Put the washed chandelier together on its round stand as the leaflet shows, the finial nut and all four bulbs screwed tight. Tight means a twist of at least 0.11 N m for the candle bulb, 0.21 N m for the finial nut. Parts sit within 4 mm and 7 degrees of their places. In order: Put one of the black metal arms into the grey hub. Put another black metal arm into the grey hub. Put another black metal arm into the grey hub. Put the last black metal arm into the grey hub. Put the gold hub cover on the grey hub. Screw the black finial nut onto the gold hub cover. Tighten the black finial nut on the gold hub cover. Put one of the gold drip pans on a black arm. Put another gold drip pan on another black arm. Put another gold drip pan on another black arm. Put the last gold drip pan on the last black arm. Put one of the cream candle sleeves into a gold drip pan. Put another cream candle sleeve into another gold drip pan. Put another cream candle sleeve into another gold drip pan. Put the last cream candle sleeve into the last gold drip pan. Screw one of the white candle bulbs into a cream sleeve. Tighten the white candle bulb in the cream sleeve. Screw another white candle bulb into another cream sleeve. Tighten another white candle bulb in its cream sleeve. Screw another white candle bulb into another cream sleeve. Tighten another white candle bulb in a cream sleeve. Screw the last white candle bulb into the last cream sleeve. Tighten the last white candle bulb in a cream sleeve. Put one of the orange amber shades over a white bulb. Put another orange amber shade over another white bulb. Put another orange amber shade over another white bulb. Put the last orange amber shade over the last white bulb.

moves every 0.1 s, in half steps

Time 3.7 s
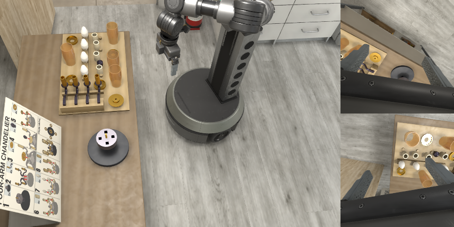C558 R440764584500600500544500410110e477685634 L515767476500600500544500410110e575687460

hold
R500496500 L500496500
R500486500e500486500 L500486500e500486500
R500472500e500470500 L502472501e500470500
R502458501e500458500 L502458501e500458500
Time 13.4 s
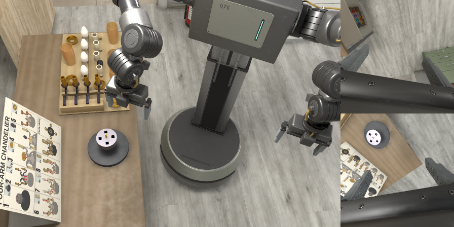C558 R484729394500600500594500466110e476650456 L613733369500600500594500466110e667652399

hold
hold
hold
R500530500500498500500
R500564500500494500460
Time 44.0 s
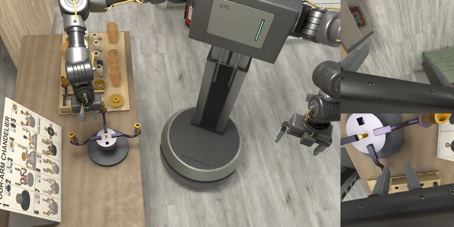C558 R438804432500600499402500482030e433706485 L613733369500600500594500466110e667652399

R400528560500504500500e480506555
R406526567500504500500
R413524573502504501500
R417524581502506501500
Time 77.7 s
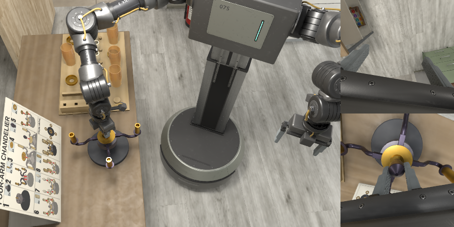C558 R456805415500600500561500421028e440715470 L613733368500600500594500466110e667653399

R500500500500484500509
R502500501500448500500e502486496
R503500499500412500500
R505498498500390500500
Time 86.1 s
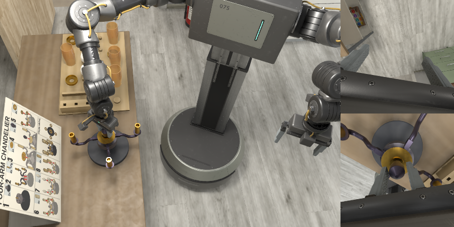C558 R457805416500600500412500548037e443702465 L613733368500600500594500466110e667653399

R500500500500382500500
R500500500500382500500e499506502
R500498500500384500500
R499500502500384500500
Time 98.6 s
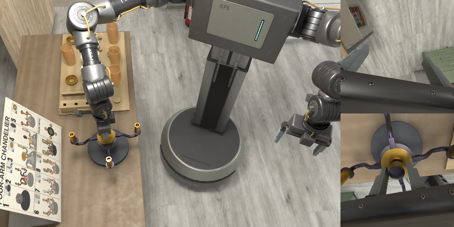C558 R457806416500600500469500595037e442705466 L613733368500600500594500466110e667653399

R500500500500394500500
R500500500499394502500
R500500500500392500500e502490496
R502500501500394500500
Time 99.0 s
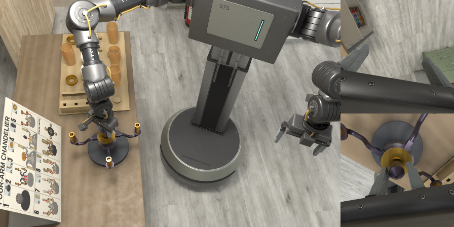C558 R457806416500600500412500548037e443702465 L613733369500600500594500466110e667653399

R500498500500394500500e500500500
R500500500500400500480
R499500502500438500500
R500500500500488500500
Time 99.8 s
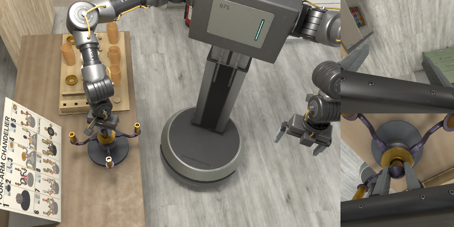C558 R457806416500600500406500535028e442705466 L613733369500600500594500466110e667653399

R499500502500612500500
R499500502500612500500
R499500502500612500500e497512507
R499500502500612500500
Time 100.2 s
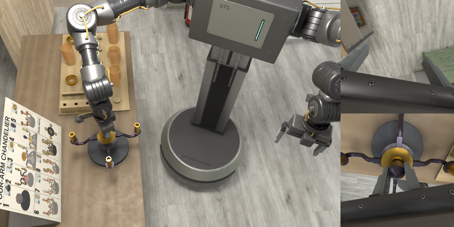C558 R457806416500600500460500592028e441709468 L613733368500600500594500466110e667653399

R499500502500612500500
R499500502500612500500
R499500502500612500500
R499500502500612500500
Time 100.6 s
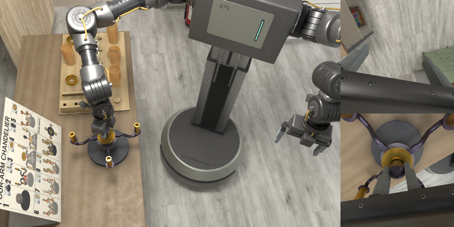C558 R457806416500600500538500593028e441713469 L613733368500600500594500466110e667653399

R499500502500612500500e499512502
R499500502500614500500e500498500
R499500502500612500500
R499500502500612500500e500504500
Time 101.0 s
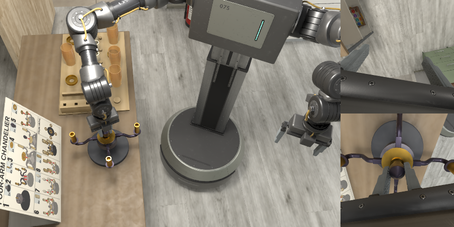C558 R457806416500600500593500537028e441714469 L613733368500600500594500466110e667653399

R499500502500612500500e500496500
R499500502500604500500
R500500500500568500500
hold
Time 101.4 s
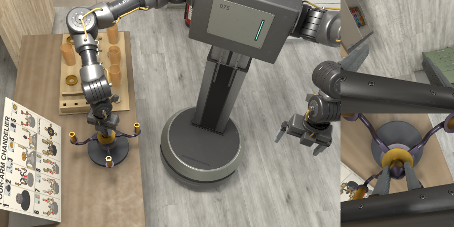C558 R457806416500600500596500472029e441715469 L613733369500600500594500466110e667653399

R498500499500508500500
hold
hold
R498500499500502500515
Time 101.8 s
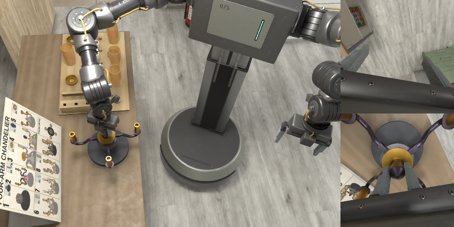C558 R457806416500600500595500469028e441715469 L613733369500600500594500466110e667653399

hold
hold
R500500500
R502494501
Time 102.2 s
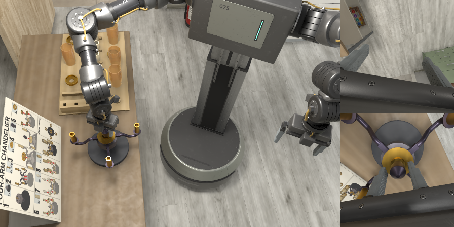C558 R456806416500600500595500469043e441715469 L613733368500600500594500466110e667653399

R502470501e497472501
R502442501500500500531e496440498
R499414502e497412503
R494402508e498404510
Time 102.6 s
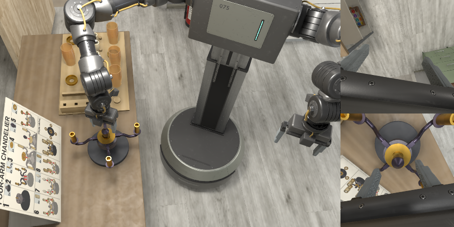C558 R456793416500600500595500469074e440704470 L613733368500600500594500466110e667653399

R473426532500504500500e483436538
R449464556500508500500e469474565
R431506574500512500500e463502578
R427532579501514498500
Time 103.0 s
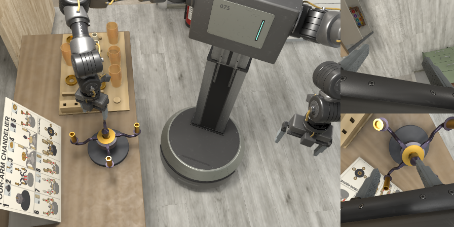C558 R446788428500600499593500463074e435696481 L614733369500600500594500466110e667653399

R431544581501514498500
R436544579500514500500
R441542583501514503500
R444542586502516501500
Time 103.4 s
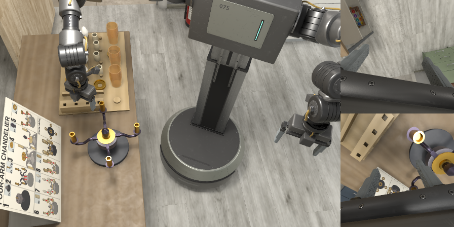C558 R433797444500600500588500453074e429702498 L613733368500600500594500466110e667653399

R445542589500516500500
R445542589500514500500
R446544590500514500500
R448544591500514500500
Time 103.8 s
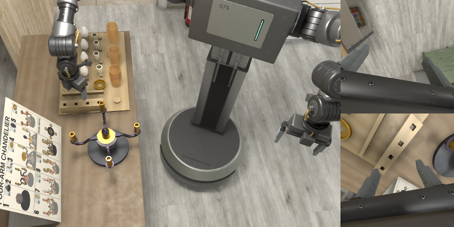C558 R421806463500600500583500444074e427707514 L613733369500600500594500466110e667653399

R453542591499514502500
R454542593499516502500
R458542593500516500500
R461542596500514500500
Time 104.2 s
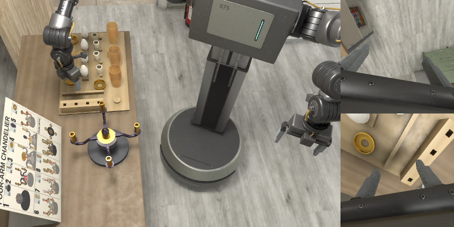C558 R412815482500600500576500436074e427710529 L613733369500600500594500466110e667653399

R465542596500514500500
R468542595500514500500
R475542581500512500500
R481540557499508502500
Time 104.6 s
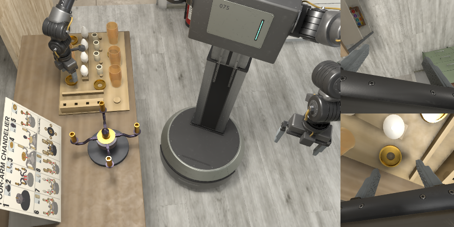C558 R406824500500600500570500429074e429712539 L613732369500600500594500466110e667653399

R490540533
R496538514500502500500
R499524502
hold
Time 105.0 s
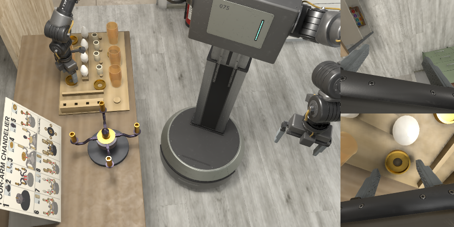C558 R405830503500600500569500428074e429714537 L613733368500600500594500466110e667653399

hold
hold
hold
R501518498
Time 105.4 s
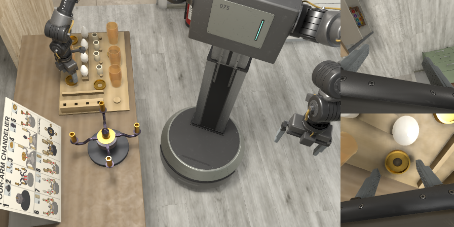C558 R405830503500600500569500428074e429714537 L613733369500600500594500466110e667653399

R501536498
R503542499
R500532500
R502518501
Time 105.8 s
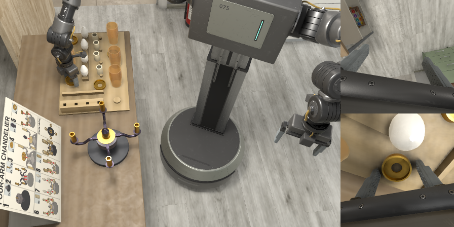C558 R405838503500600500569500428074e428717532 L613733368500600500594500466110e667653399

hold
hold
R500498500500500500475
hold
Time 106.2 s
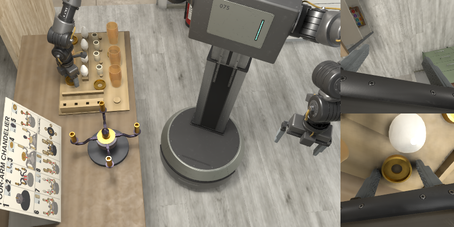C558 R405838503500600500569500428074e428718532 L613733369500600500594500466110e667653399

hold
hold
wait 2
R500498500
R500482500
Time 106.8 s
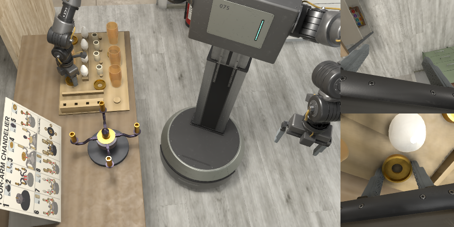C558 R405838503500600500569500428057e428718532 L613733369500600500594500466110e667653399

R500466500
R501458503
R501460503
R500474500
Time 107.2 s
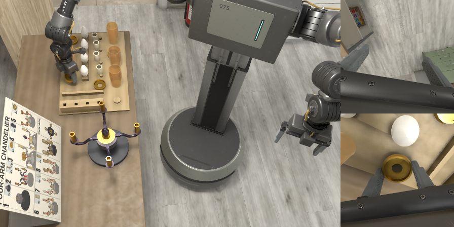C558 R405830503500600500569500428057e429714537 L613733369500600500594500466110e667653399

hold
hold
hold
hold
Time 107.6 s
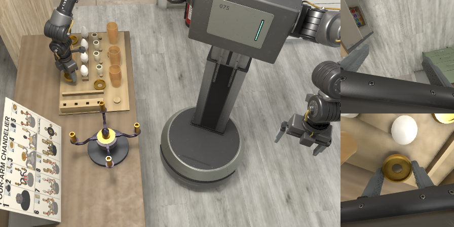C558 R405829502500600500569500428057e429714537 L613733368500600500594500466110e667653399

R503470499
R503440493
R510420472499498502500
R518420445500494500500
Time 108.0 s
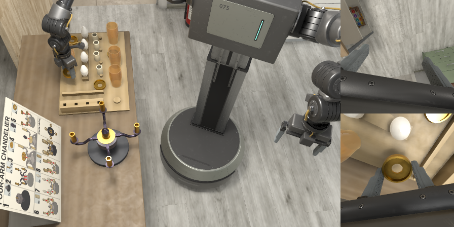C558 R406819500500600499570500428057e430711542 L613733369500600500594500466110e667653399

R524438417502488501500
R530460399503484499500
R532474389500484500500
R537476389500484500500
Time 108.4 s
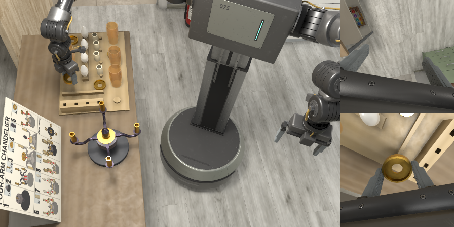C558 R412809481500600500576500435057e428710532 L613733368500600500594500466110e667653399

R539476395500484500500
R541474395500484500500
R544476397500484500500
R546476398500484500500
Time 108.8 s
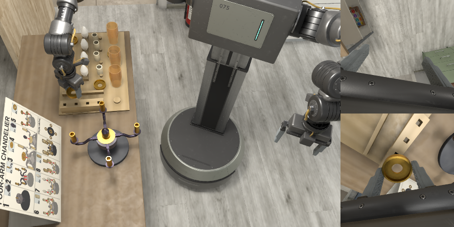C558 R420804460499600500583500445057e427710514 L613733369500600500594500466110e667653399

R548476399500484500500e509490407
R548476399500484500500e516484406
R550474400500484500500e521482404
R551476400500484500500e525476400
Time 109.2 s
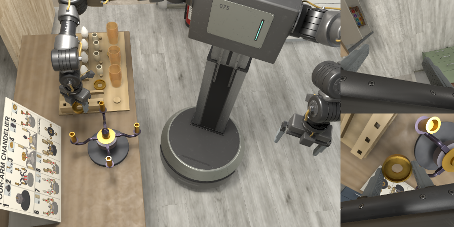C558 R430800438500600500589500455057e430708495 L613732368500600500594500466110e667652399

R551476402500484500500e533480403
R551474400500484500500e536480405
R555476402500484500500e545474404
R556476405500486500500e551472407
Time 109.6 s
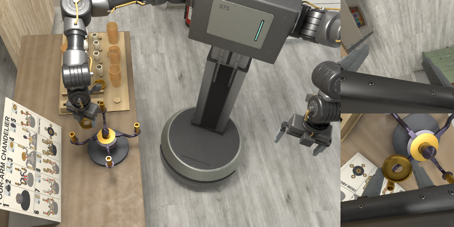C558 R441795418500600500594500465057e437703474 L613733369500600500594500466110e667653399

R558474405497486501500e558476410
R561476409499484502500
R565476409500484500500
R564476411500484500500
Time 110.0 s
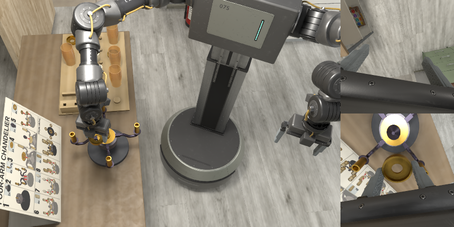C558 R453790399500600500597500475057e450699456 L613733369500600500594500466110e667653399

R558488421500486500500
R547502434500488500500
R529524460
R512536483
